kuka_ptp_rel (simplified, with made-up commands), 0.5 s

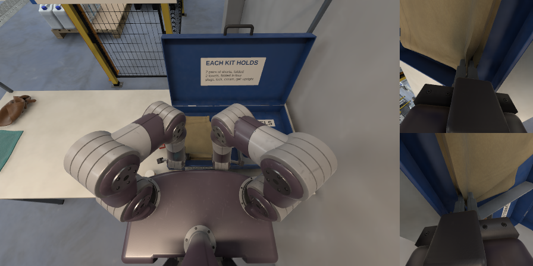R joints -36 12 90 87 -139 32 88, 296 -116 848, 42 -13 -90, 91 -1 42, 9. L joints -32 14 88 88 -155 34 98, 307 97 848, 44 1 -90, -90 1 -44, 8. Torso joints 810. Base. Head 0 62. Camera 7 0 1666, 47 0 -88, 0 -100 0

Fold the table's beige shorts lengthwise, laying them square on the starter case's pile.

R: PTP_REL {A1 0.00, A2 0.22, A3 -0.62, A4 0.26, A5 0.62, A6 -1.68, A7 -0.32}
R: GRIP(5.1)
L: PTP_REL {A1 0.48, A2 -0.29, A3 -0.20, A4 0.38, A5 -0.96, A6 -1.45, A7 -0.02}
L: GRIP(5.1)
